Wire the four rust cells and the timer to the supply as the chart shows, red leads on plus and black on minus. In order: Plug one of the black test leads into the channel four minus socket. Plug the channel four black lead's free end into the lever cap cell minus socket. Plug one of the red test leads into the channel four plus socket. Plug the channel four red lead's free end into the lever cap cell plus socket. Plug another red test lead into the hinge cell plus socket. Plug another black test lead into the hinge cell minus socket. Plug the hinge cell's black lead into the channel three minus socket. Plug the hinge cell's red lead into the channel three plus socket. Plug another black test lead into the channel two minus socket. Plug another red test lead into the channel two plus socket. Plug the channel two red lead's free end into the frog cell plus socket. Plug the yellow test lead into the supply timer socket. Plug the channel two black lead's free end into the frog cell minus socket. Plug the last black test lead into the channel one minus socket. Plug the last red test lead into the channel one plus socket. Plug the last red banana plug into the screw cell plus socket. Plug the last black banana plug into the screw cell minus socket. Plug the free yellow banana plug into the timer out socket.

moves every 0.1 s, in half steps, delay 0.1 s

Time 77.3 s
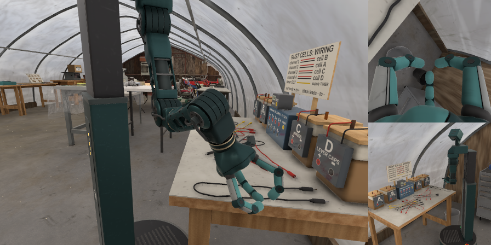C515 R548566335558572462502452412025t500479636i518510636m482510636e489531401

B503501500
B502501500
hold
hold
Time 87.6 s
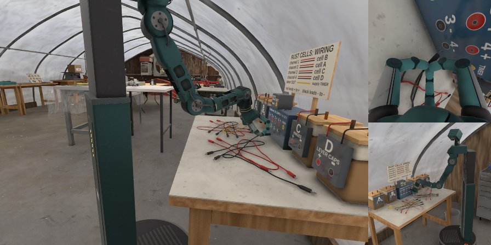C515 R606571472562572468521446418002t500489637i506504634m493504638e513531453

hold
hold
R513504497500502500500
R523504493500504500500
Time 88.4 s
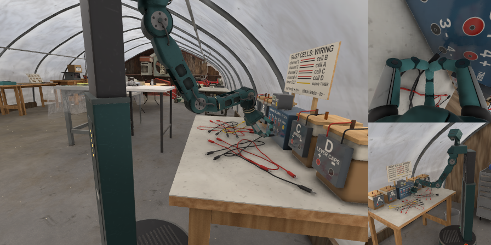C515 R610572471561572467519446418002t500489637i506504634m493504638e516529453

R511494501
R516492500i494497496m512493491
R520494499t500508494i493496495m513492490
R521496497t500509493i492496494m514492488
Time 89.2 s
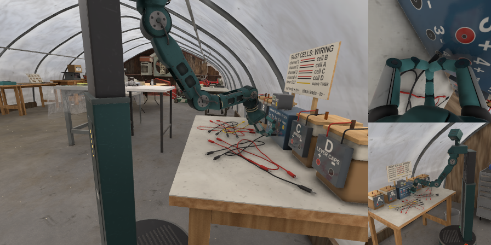C515 R613571471560573467520446418002t500489637i506503634m492505638e520526454

hold
R535496491
R525496492
R515496493
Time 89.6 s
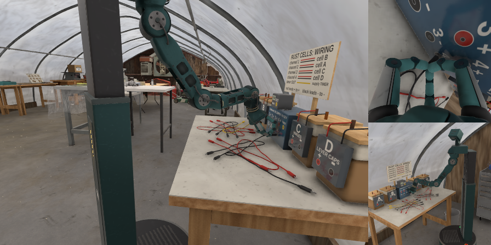C515 R614571471560573467521447418002t500488636i504502633m490506639e521525454

R506498495
R500498497
R500500497
R502500496
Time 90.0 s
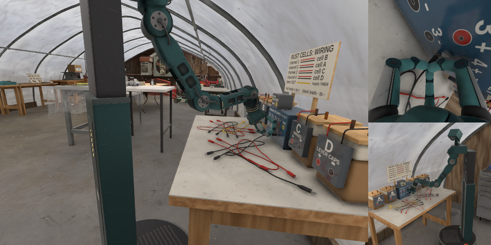C515 R613570471561572468520446418002t500489637i504502633m491505639e520527454

hold
hold
R507502496m516491487
R512502495
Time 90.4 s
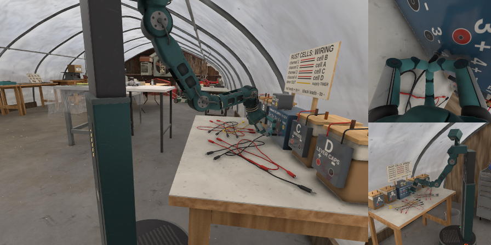C515 R613570471561572467519446418001t500489637i504503633m491505639e519527454

R516500494
R522500495
R526500494
R530498493
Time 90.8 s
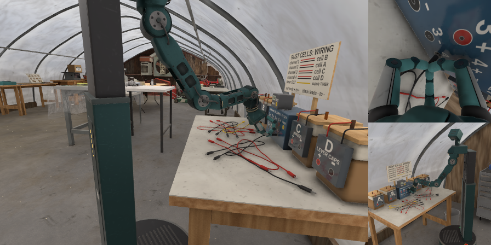C515 R613571471561573467520446418002t500489637i504502633m491505639e521526454

R536498493
R539498493
hold
hold
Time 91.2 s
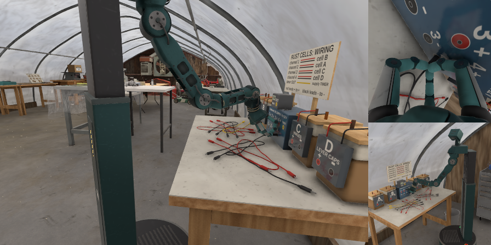C515 R615570471560573467520447418002t500488636i504502632m490506639e522525454

R523500493
R516500494
R508500494
R503500495
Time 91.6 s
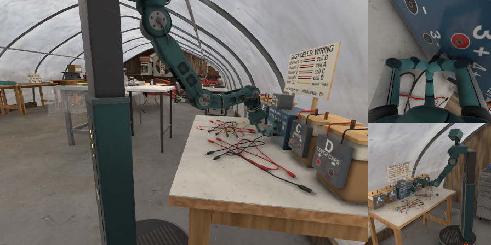C515 R615570471561572468520446418002t500488636i504502633m490506639e522525454

R502500496
hold
hold
hold
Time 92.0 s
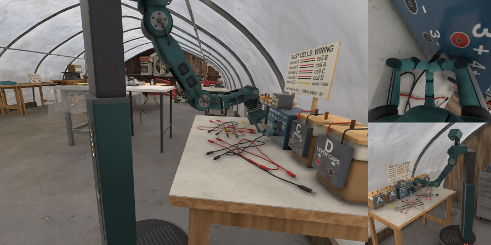C515 R614570471561572468520446418002t500489637i504502633m491505639e521526454

R502500499500500500500i495497496
hold
hold
hold
R500500500
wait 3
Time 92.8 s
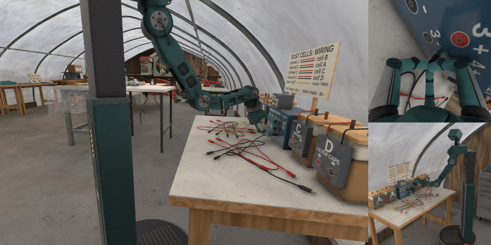C515 R614570471561572468520446418001t500489637i504503634m491505639e520526454

Rm515491488
Rt500504496i500500498m509495491
Rt500496498i508505501m498501495
Rt500491500i513507503m492505497
Rt500490500i512507503m490506498
Rt500493501m491505501
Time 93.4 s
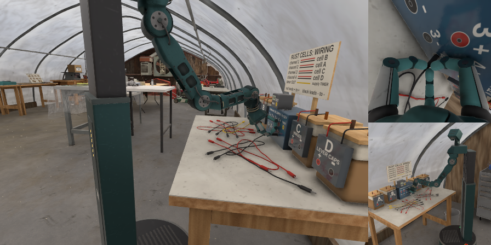C515 R614570471561572468520446418013t500483636i512507635m488507635e520526454

Ri506504502m496502501
Ri506503502
R503494500i506504502
R493480504i506504503
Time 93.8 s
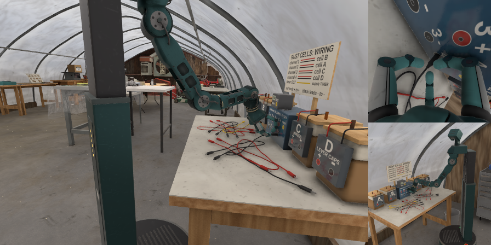C515 R614570471561572468520446418024t500479636i515509635m482511636e520526454

R480464504499502498500t500501500i506504503
R451460495501506502500
R425462480504508502500i499499500
R412476459504512502500i497498499
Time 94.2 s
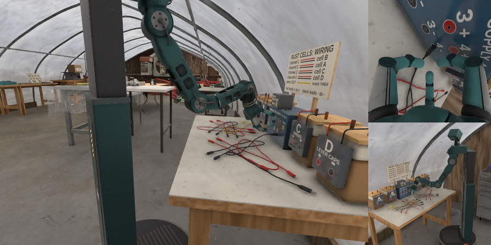C515 R606563471560572467518447417028t500479636i521512638m482511636e516529453

R413494440505516503500
R425504422508518503500
R442506407508520503500
R462508396508522503500
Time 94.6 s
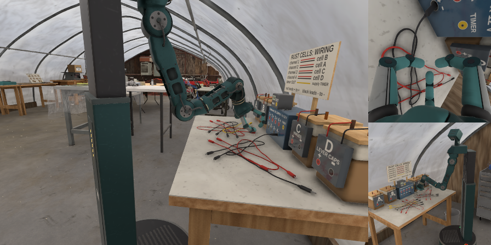C515 R589561456555575465509452412025t500479636i518511637m482511636e502536446

R476508392510522502500
R483508388510522502500
R485508390510522502500
R485506390510522502500
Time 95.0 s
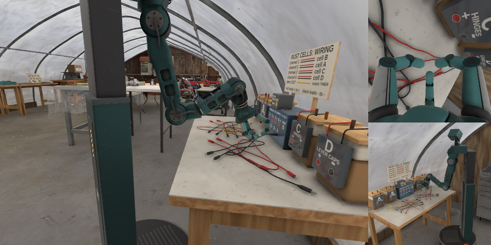C515 R583563432548579462495460409025t500480636i518511637m482511636e495538439

R486506388508522501500
R486508388510522499500
R489508388510522499500
R502506388507518499500
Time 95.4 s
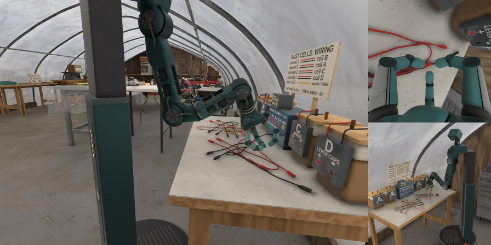C515 R580565407541583462480468408025t500480636i518511637m482511636e495538433

R516506392506516500500
R528508403506514500500
R531512419504512499500
R521522445502508499500
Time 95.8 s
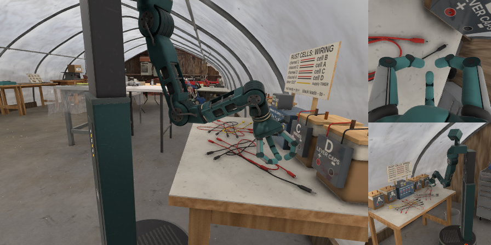C515 R584567385537585462469473409025t500480636i518511637m482511636e502535423

R512526471
R505518490
R502508499500500500500
hold
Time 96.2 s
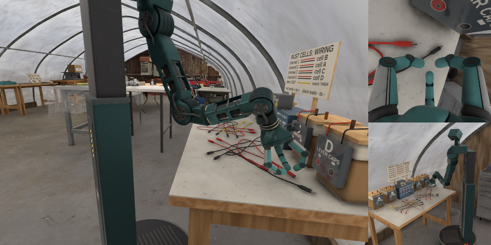C515 R586571378536585461467473410025t500480636i518511637m482511636e505533419

R500502500
hold
hold
R514510488500498500500
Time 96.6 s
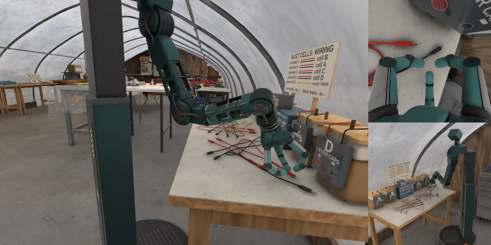C515 R586571378536585462467473410025t500480636i518511637m482511636e505533419

R529522475500496500500
R534524469500496500500
R531524471500496500500
R517522483
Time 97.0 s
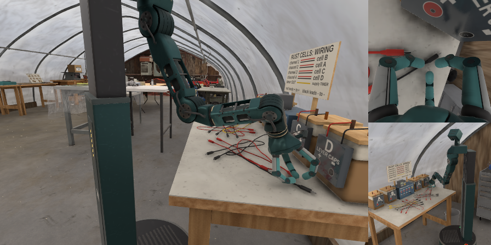C515 R592576373537585463469473409025t500480636i518511637m482511636e509530416

R503520495
R498518501
R498514501
R498510501
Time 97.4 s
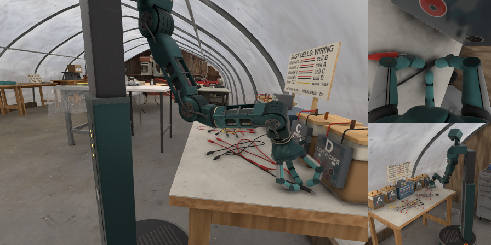C515 R593580372538585463470473409025t500480636i518511637m482511636e512529414

hold
Rt500504500i496497500m504498500
hold
Ri496497500
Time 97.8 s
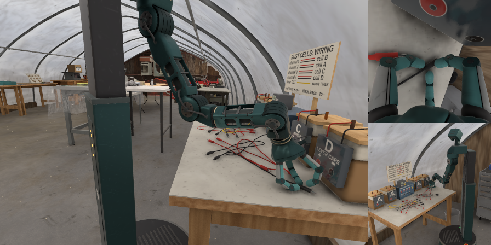C515 R593580372538585463470473408022t500481636i517510637m483510636e512528414

Rt500504501i495497500m504498501
Rm504498501
Rt500504500i495497499
Rt500505500i500500499m504497500
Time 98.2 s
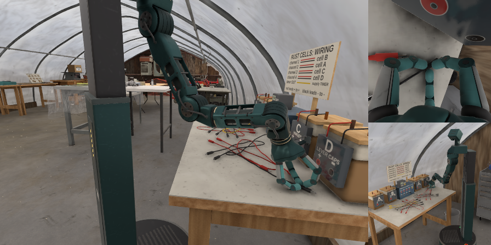C515 R593580372538585463470473409012t500486637i512507637m487507637e512529414

Rt500505500m505497500
Rt500500499i499500500m501499499
Rt500502497i495497498m505497496
Rt500503496i494496497m505497495
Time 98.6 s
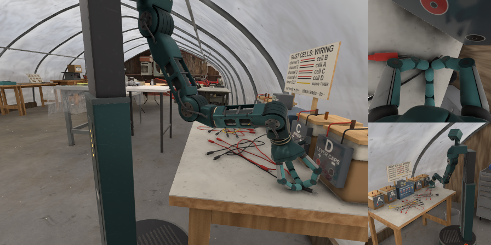C515 R593580372537585462470473409009t500489637i512507636m489506637e512529414

Rt500502498i496497498m504498497
R500502503
R500492503i499499500
R501476502497500497500t500503498
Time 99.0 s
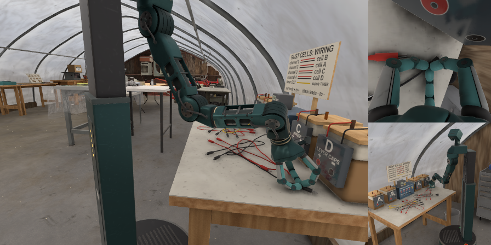C515 R593580372537585463470473409006t500488636i509505634m489506636e511529414

R500460500494500492500t500504497i498499500m505497496
R498456501491500489500m505496496
R498462501491500489500t500505497i497498499m506496496
R500474500494500492500i495497497m507496495
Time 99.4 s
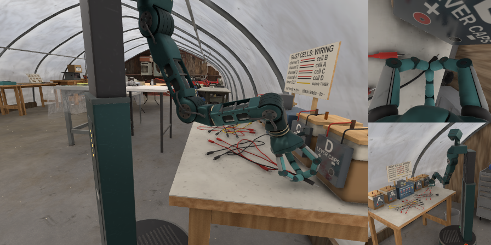C515 R593573372542581459469471410005t500489636i509505635m490506636e509530416

hold
Rt500505497i495497497
R500500500
hold
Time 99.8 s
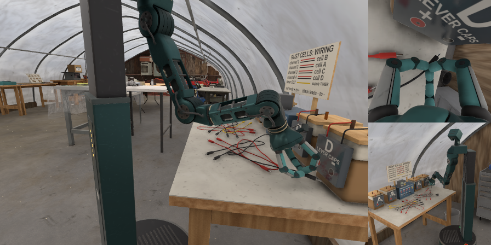C515 R593569372544579457468469411002t500489636i506503633m490506636e508531417

R498498501500498500500
R493486498497490500500
R486472496493480501500
R478472493487462498500
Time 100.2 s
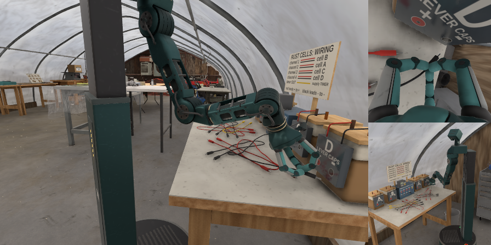C515 R592567372547578458472468409002t500489636i506503633m490506636e508531416

R470478489482444494500t500506496i497498498m508495494
R471488488479436491500t500507496i496497497m509495494
R481494487481438490500t500507495i495497496m510494493
R507504489487452490500t500508495i494497496
